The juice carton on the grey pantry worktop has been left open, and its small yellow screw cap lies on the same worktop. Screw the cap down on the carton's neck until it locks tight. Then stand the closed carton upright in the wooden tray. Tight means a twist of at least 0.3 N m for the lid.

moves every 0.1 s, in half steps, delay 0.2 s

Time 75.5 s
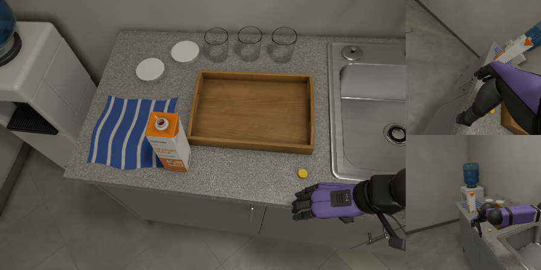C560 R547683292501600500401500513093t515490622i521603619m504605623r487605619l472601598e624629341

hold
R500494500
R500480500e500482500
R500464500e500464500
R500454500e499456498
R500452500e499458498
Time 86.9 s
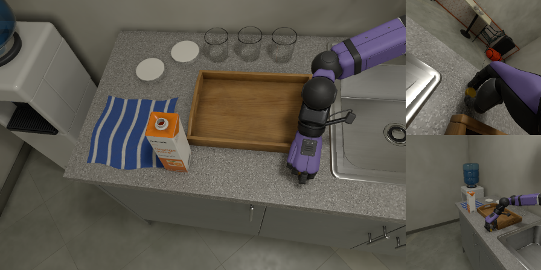C560 R546697326500600500476500403020t516528622i524562622m507564623r492529570l484530561e615625384

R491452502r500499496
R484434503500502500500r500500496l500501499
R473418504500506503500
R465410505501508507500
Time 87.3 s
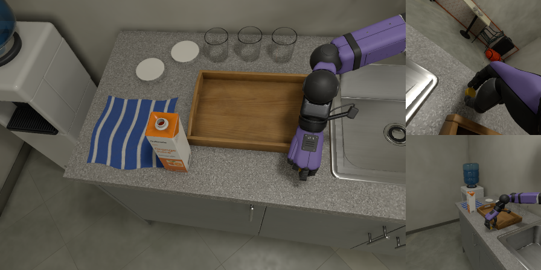C560 R544687326499600500475500403020t516528622i524562622m507564623r492528566l483530558e614625384

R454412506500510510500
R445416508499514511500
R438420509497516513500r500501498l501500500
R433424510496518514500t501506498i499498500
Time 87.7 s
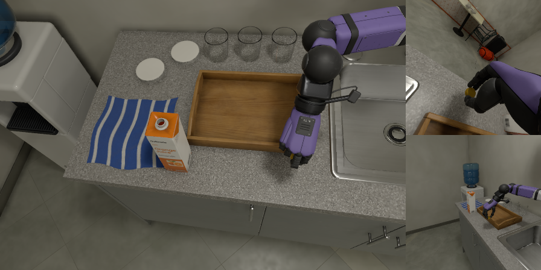C560 R536671328493600500469498405016t516531621i524561622m506562622r492528565l483531557e610625384

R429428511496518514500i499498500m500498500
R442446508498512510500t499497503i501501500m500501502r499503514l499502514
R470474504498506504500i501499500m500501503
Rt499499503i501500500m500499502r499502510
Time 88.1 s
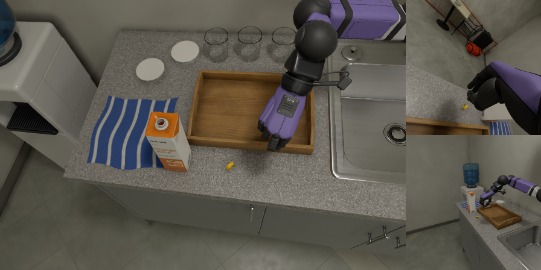C560 R521654330483599499457492410001t516541619i523557622m506556620r493529565l483531557e602624383

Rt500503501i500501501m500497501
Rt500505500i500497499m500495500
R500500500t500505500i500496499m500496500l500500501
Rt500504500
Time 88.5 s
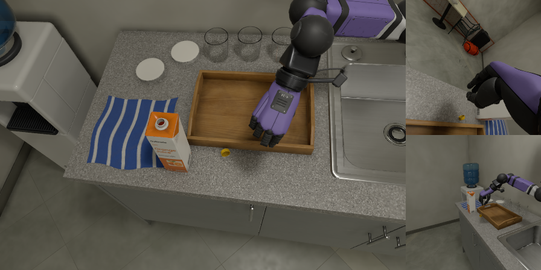C560 R519653330482598499456491411002t515539622i524558622m506555623r491531578l482533570e599624383

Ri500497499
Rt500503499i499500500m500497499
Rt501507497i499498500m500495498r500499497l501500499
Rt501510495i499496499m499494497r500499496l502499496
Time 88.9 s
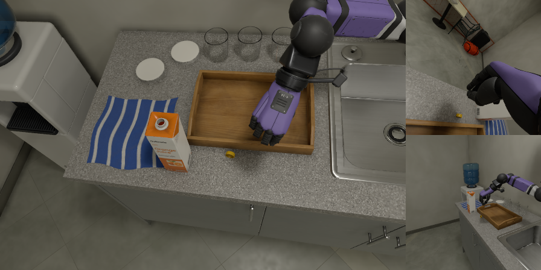C560 R519653330482598499456491411000t515543622i524553621m506552623r491531578l482532570e599624383

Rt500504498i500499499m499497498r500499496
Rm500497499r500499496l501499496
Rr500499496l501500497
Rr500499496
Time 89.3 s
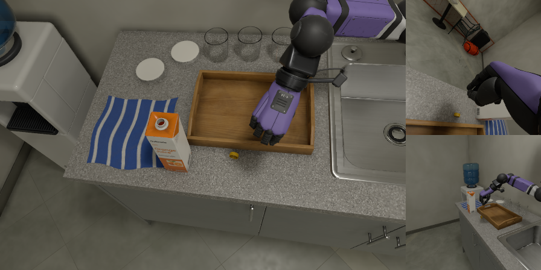C560 R519653330482598499456491411000t515544622i523553621m506551623r492530575l483531566e599624383

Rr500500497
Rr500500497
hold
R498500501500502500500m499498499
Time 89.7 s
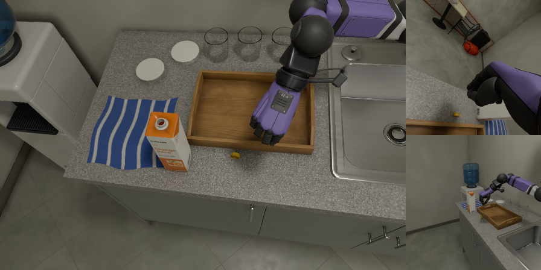C560 R519653330482598499456491411000t516543622i523554621m507551623r492530572l483531563e599624383

R494504502501508502500t500497500i500505501m500505500r500500501l500500502
R490510503504514502500t499485500i502515502m501517501r500501503l500501504
R484514505506522501500t499479501i501518502m500520500r499502506l499502504
R475516510506528501500t500482500i500515501m499517499r499501503l499501504
